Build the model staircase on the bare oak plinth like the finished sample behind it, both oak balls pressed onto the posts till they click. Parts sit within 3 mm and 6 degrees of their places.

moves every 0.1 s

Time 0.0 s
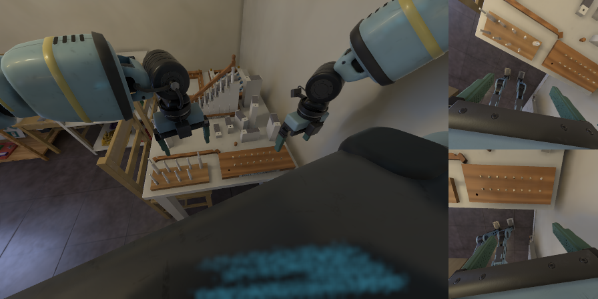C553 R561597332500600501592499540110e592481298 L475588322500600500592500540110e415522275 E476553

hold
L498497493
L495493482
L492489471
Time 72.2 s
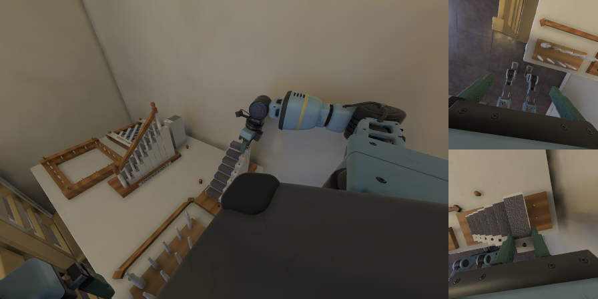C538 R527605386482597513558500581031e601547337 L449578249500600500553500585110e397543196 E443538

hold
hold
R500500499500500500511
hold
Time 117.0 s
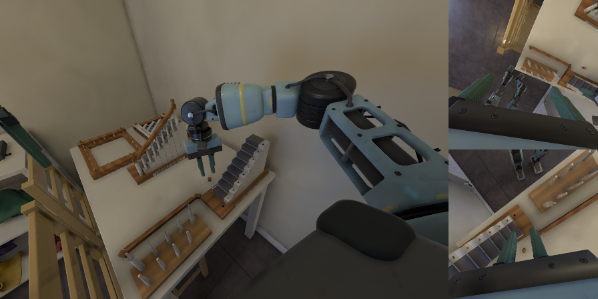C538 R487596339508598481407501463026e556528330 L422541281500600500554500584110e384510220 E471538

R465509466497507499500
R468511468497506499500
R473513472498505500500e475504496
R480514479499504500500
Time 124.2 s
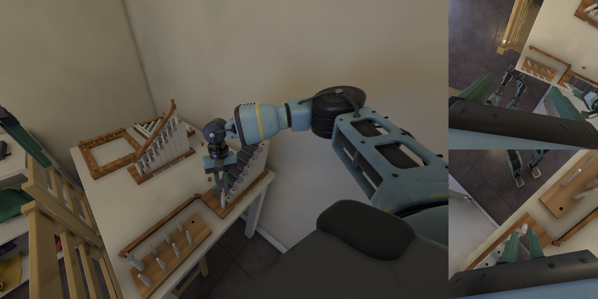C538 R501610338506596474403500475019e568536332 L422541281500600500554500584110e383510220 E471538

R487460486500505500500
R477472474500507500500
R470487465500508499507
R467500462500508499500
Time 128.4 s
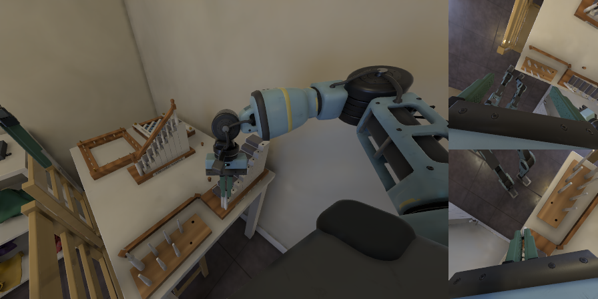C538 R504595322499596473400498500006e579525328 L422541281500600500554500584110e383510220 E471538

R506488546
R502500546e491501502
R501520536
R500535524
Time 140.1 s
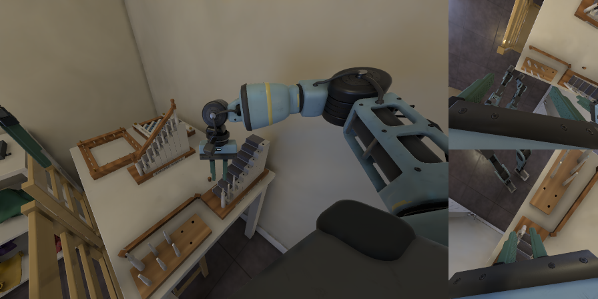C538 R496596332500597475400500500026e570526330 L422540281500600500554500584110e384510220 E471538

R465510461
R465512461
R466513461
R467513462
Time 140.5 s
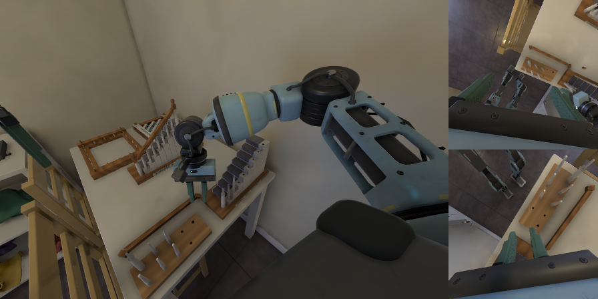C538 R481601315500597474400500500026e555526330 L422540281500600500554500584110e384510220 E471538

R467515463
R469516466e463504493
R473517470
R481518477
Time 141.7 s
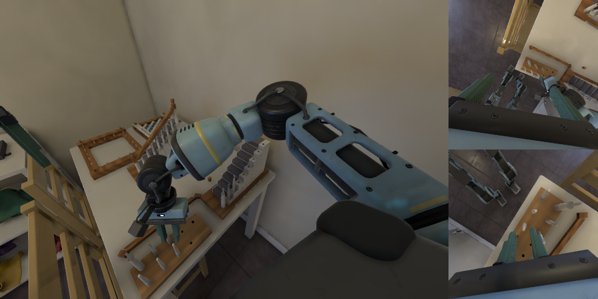C538 R464616295499597474400499499026e533533326 L422540281500600500554500584110e384510220 E471538

R500524497
R500523498
R500519498500500501500
R500513499
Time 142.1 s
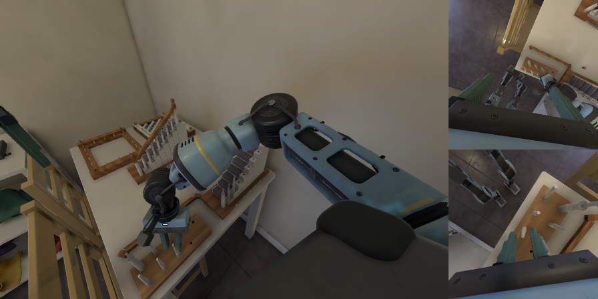C538 R464625294499596473400498499026e532539326 L422540281500600500554500584110e384510220 E471538

R500507500
hold
hold
R500500500500500500474
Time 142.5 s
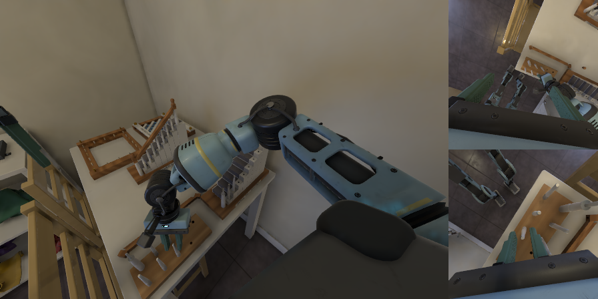C538 R464626294498596473400498499026e531540326 L422540281500600500554500584110e384510220 E471538

hold
hold
hold
hold
hold
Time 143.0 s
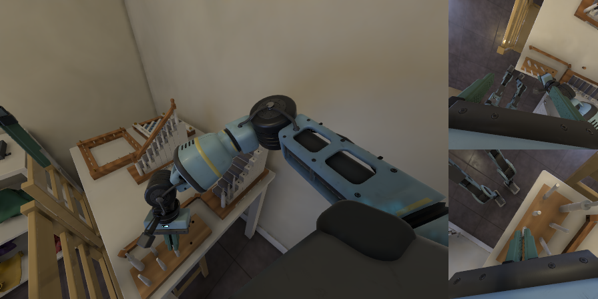C538 R464626294499596473400498499006e531540326 L422540281500600500554500584110e384510220 E471538

R501489500
R503477502
R512469506
R523467509
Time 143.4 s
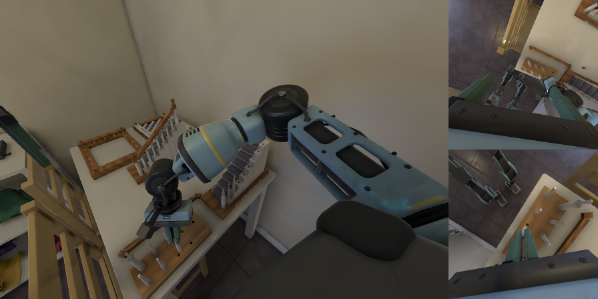C538 R468616296498596473400498499006e536535327 L422540281500600500554500584110e384510220 E471538

R533468514500500499500
R539471516e542477505
R542474518e547482504
R543476519e549487502
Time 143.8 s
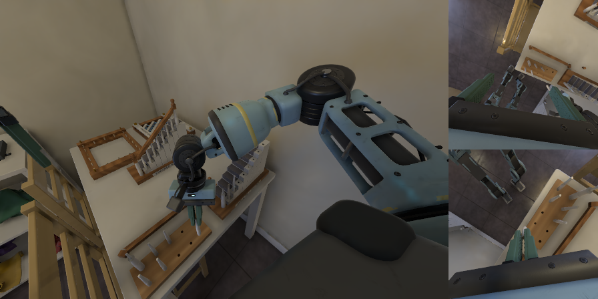C538 R485604303499596473400498499006e554525329 L422540281500600500554500584110e384510220 E471538

R542478522
R539476526
R536478529500500499500
R532476533
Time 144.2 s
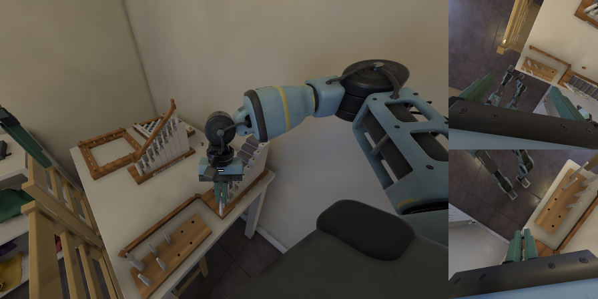C538 R502594315499596474400498499006e575523328 L422541281500600500554500584110e383510220 E471538

R527476537500500499500
R523477540
R518477543e510493495
R515479546501500499500e504494497
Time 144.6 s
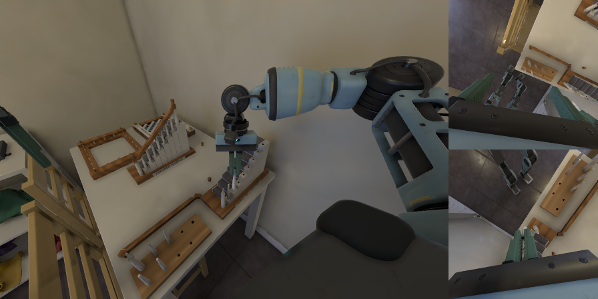C538 R512583333499596473400499499006e585521325 L422540281500600500554500584110e383510219 E471538

R513487548
R512498547
R511517540500500499500
R508531530
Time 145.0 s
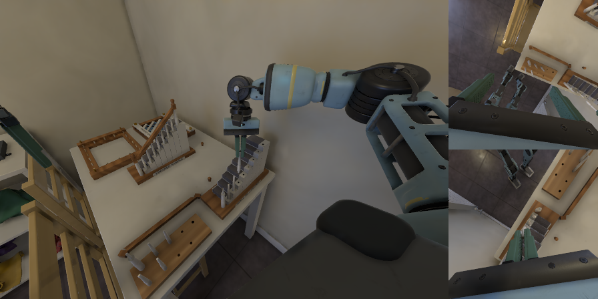C538 R517586351500596473400500499006e583524327 L422541281500600500554500584110e383510220 E471538

R504537518
R502534509
R501527503
R500520501
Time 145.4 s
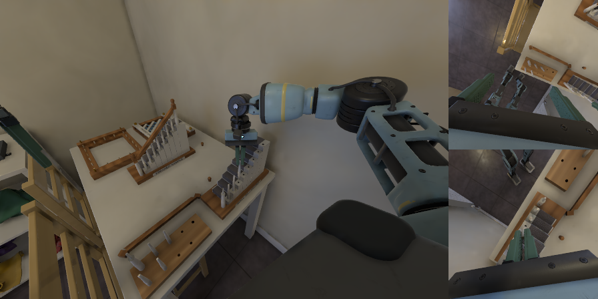C538 R518598355500597474400500499006e581531329 L422541281500600500554500584110e384510220 E471538

R500511500
hold
hold
R500506499e499499500
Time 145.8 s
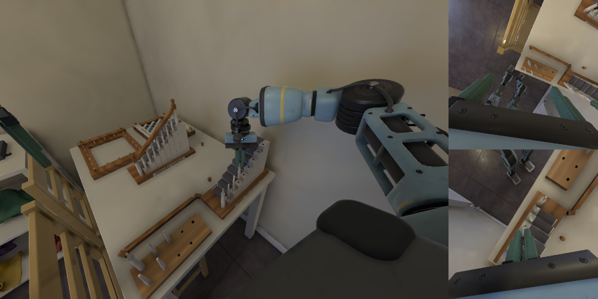C538 R518601355500597474400500500006e581532329 L422541281500600500554500584110e384510220 E471538

R500511498
R499510499
R500505500
R500504500
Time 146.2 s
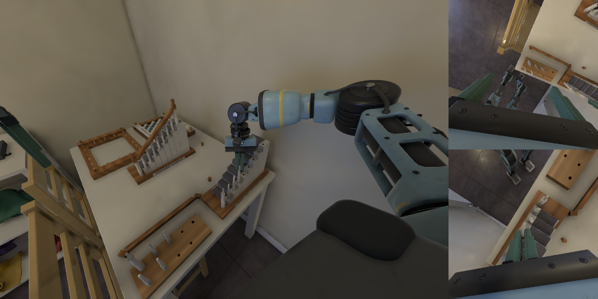C538 R518605355500597474400500500006e581532329 L422540281500600500554500584110e384510220 E471538

R500504500
R500505500
R500505500
R500505500
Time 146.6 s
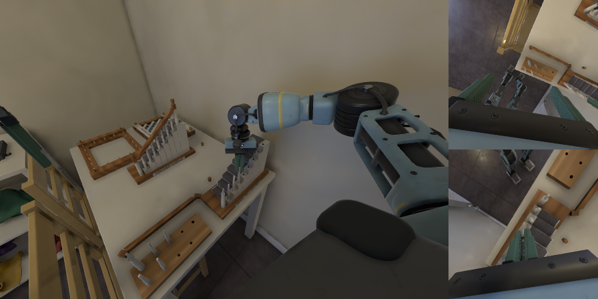C538 R518607355500597474400500500006e580533329 L422540281500600500554500584110e384510220 E471538

R500504500
R500504499
R499504499
hold
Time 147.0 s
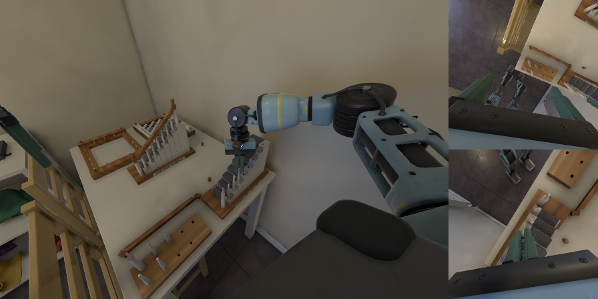C538 R518608355500597474400500500006e580534330 L422540281500600500554500584110e383510220 E471538

R500503500
hold
hold
R500503499500500500513
hold
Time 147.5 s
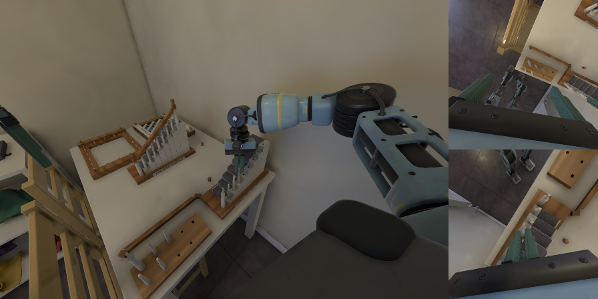C538 R518608355501597474400501499016e580534330 L422541281500600500554500584110e384510220 E471538

hold
hold
R500497500
R500484500
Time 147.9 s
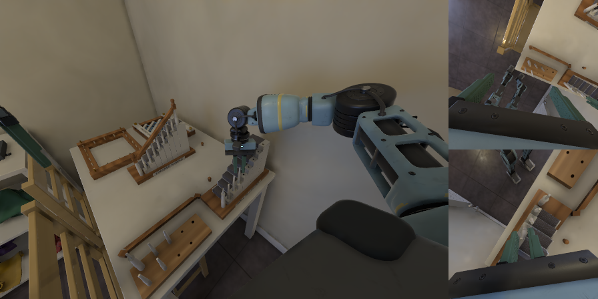C538 R518607355501597474400500499019e580534330 L422540281500600500554500584110e384510220 E471538

R498470499
R491462494
R483462488
R472473479e485484500
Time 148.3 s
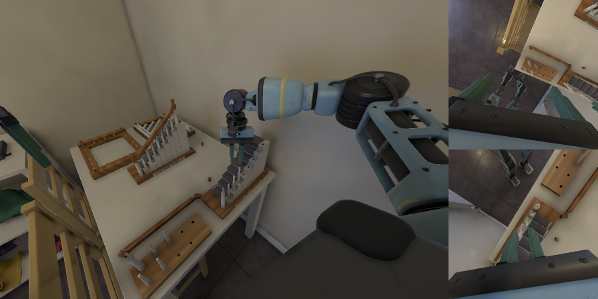C538 R512592351500597474400500500019e580528329 L422541281500600500554500584110e383510220 E471538

R464487472500500500507e476488501
R460499469e472493502
R459507468e470499503
R460511469e469500502
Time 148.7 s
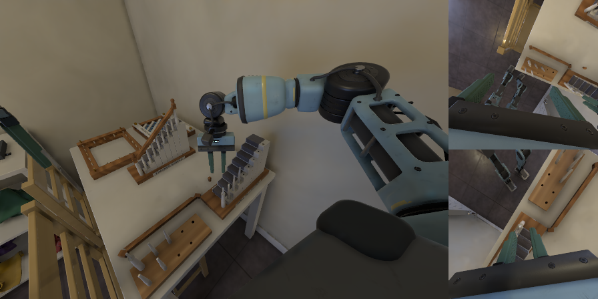C538 R495592337501597474400500500026e568525329 L422540281500600500554500584110e384510220 E471538

R460512469
R461515469
R460515470
R460515470
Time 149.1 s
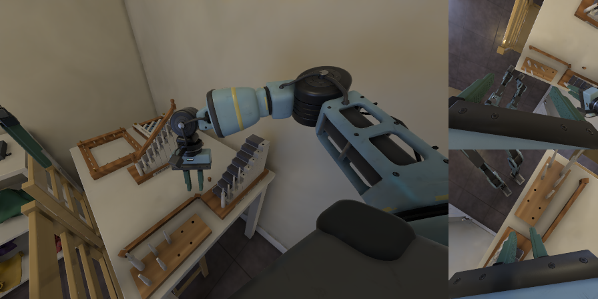C538 R477598324501597474400501500026e553526329 L422541281500600500554500584110e384510220 E471538

R461515470
R462517470
R463518471e462507490
R468518474
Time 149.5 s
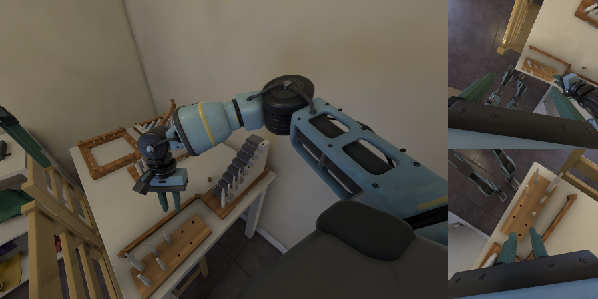C538 R460606311501596474400501500026e535530326 L422540281500600500554500584110e384510219 E471538

R474518479
R483519486
R491518491
R496511496
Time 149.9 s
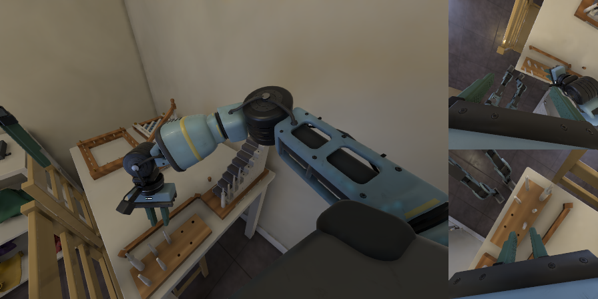C538 R454613305501596474400501500026e526534323 L422540281500600500554500584110e384510220 E471538

hold
hold
hold
R501509498500500501500
R501519496499500502500
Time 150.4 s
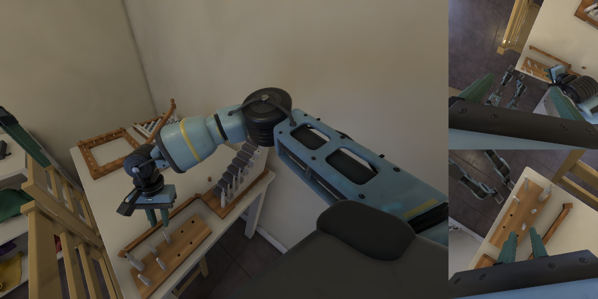C538 R454615305500597474400500500026e526536323 L422540281500600500554500584110e384510220 E471538

R501524496
R500523498
R500519499
R500513499
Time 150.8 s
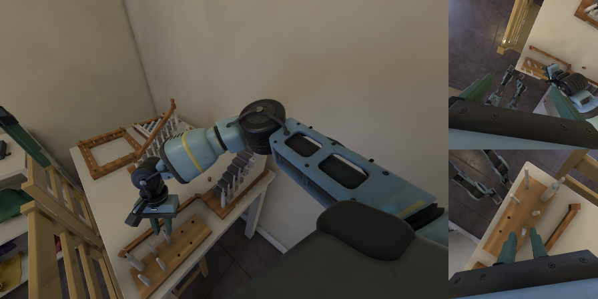C538 R454625304499596473400499500026e525542323 L422540281500600500554500584110e384510220 E471538

R500507499
hold
hold
R500500500500500501474
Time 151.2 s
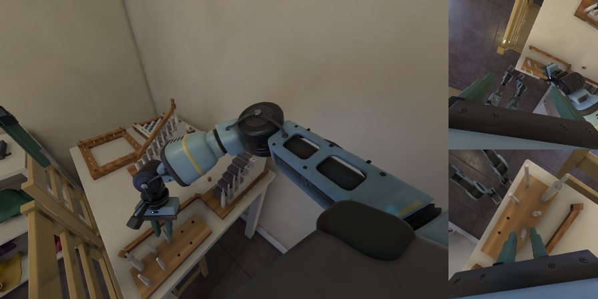C538 R454626304499596473400499500026e525543323 L422540281500600500554500584110e384510220 E471538

hold
R500499500500500500500
hold
hold
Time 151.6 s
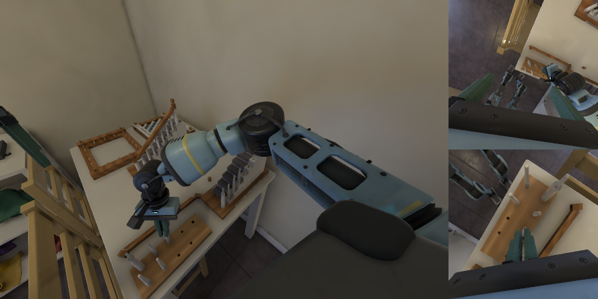C538 R454626304498596473400498500006e525543323 L422540281500600500554500584110e384510220 E471538

hold
R500490501
R501478503
R506470512
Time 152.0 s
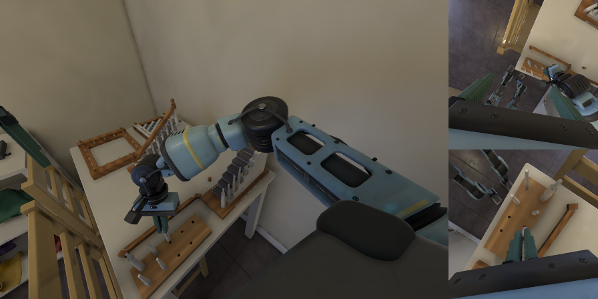C538 R454620305498596473400498500006e526540324 L422540281500600500554500584110e384510220 E471538

R511468522
R515469531
R518471536500500499500
R520474539
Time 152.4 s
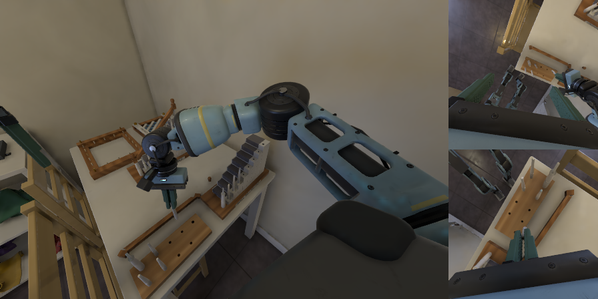C538 R460608317498596473400498500006e535533327 L422540281500600500554500584110e384510219 E471538

R520476540
R522476540
R524477539
R527477537500500499500
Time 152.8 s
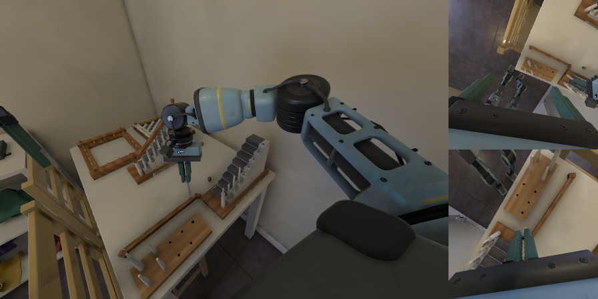C538 R472596336499596473400498500006e544530329 L422540281500600500554500584110e384510220 E471538

R530476534e521487501
R533476530e524487501
R536477527
R539478523500500499500
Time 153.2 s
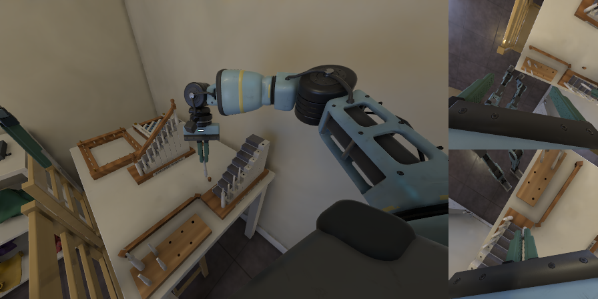C538 R487586349499596473400499500006e555526330 L422541281500600500554500584110e384510220 E471538

R540476521
R543477517
R545480514
R547487513500501499500
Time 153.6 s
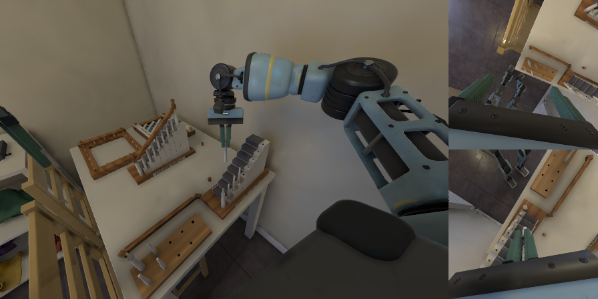C538 R507577356499596474400499500006e569522329 L422540281500600500554500584110e384510220 E471538

R546498513
R539515511e527505497
R529530508
R517534504
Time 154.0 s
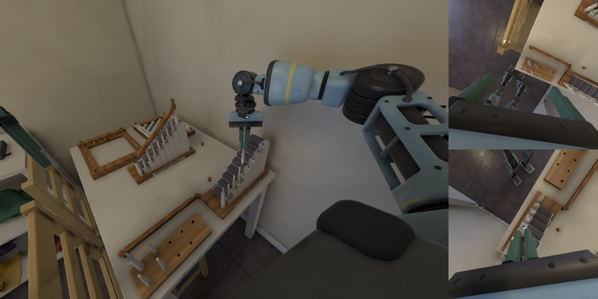C538 R522585360500596473400500501006e582525327 L422540281500600500554500584110e384510220 E471538

R509533502
R503526501
R501519500
R500510500
